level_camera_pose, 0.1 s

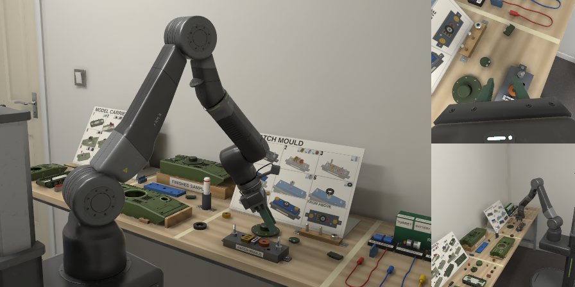R 176 515 1209, 50 87 -5, -9 -1 -100, 41. Base. Camera 593, 1 22 97, 100 -2 0
R544629552550587495491499400041 B500500500

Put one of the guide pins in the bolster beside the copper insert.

R552625560550586495491499400028
